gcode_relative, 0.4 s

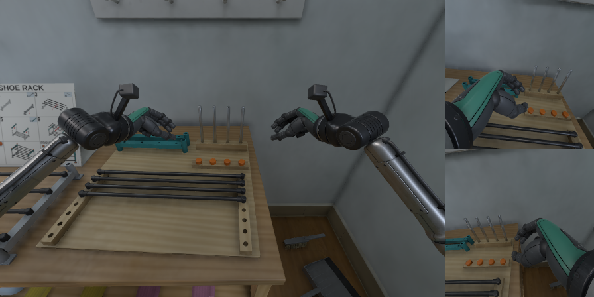R 622 -153 193, 36 62 -69, 92 -34 18, 26, tips 15 27 125, 24 67 126, 6 68 126, -10 41 65, -22 39 59. L 621 151 194, 35 -62 -70, -93 -33 -17, 25, tips 15 -27 125, 24 -67 125, 7 -67 125, -10 -40 66, -21 -39 59. Base. Head 0 27. Camera 166 0 472, 80 0 -60, 0 -100 0

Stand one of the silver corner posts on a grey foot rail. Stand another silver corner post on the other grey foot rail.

T1 G91 G1 X8.5 Y1.3 Z-6.1 A3.0 B-0.9 C-1.8 S26.0
T2 G91 G1 X8.8 Y0.6 Z-4.8 A-3.0 B-0.9 C1.8 S25.3
